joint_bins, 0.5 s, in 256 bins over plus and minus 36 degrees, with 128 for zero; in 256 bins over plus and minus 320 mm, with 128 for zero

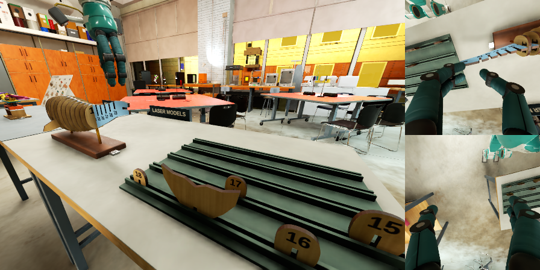R joints 19 147 19 88 -30 109 111, 292 -329 1333, 0 0 -100, 0 100 0, 126, tips 0 -75 146, 12 74 147, -12 74 147. L joints 134 118 -115 108 -73 93 98, 332 491 1066, 3 -7 -100, 11 99 -6, 25, tips 0 22 145, 12 -21 147, -12 -21 146. Torso joints 472. Base. Head 41 20. Camera 178 61 1064, 71 62 -34, 66 -75 0

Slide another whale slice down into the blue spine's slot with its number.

128 128 128 128 128 128 128 255 128 128 128 128 128 128 128 128 128 130 77 110 171 141 73 128 52 128 128 128 128 128 128 128 128 128 128 128 128 128 128 128
